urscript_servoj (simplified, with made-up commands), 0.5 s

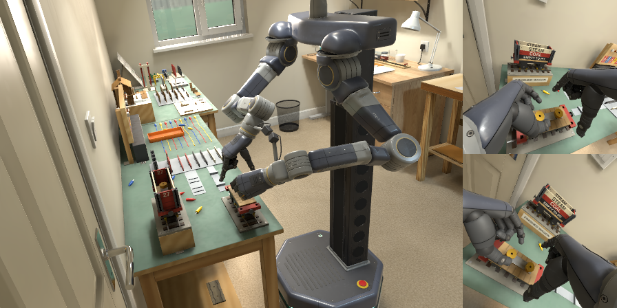R joints -16 54 -68 84 13 -98 79, 426 149 133, 0 1 -100, 100 3 0, 70, tips 15 -12 123, 16 104 124, 6 43 75, -10 40 66, -21 39 60. L joints 103 45 -101 103 91 -51 5, 427 215 127, 1 -77 -64, -100 -1 0, 24, tips 16 -20 124, 15 -74 125, 6 -43 74, -10 -40 66, -21 -39 60. Torso joints 615. Base. Camera 692 1175 719, -22 -87 -43, -95 29 -11
right: servoj([-0.2826, 0.9502, -1.1835, 1.4666, 0.2318, -1.7186, 1.3722])
right: rq_move(68)
right: set_thumb([0.015, -0.012, 0.123])
right: set_index([0.016, 0.104, 0.124])
right: set_middle([0.006, 0.043, 0.075])
right: set_ring([-0.010, 0.040, 0.066])
right: set_little([-0.021, 0.039, 0.060])
left: servoj([1.8003, 0.7869, -1.7636, 1.8023, 1.5829, -0.8850, 0.0955])
left: rq_move(191)
left: set_thumb([0.016, -0.020, 0.124])
left: set_index([0.015, -0.074, 0.125])
left: set_middle([0.006, -0.043, 0.074])
left: set_ring([-0.010, -0.040, 0.066])
left: set_little([-0.021, -0.039, 0.060])
set_torso([0.615])
set_base([0.000, 0.000, 0.0000])

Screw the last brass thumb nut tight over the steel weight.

right: rq_move(70)
right: set_index([0.015, 0.105, 0.123])
right: set_little([-0.022, 0.039, 0.060])
left: rq_move(29)
left: set_thumb([0.015, 0.010, 0.124])
left: set_index([0.022, -0.103, 0.125])
left: set_middle([0.004, -0.092, 0.125])
set_base([0.000, 0.000, 0.0001])
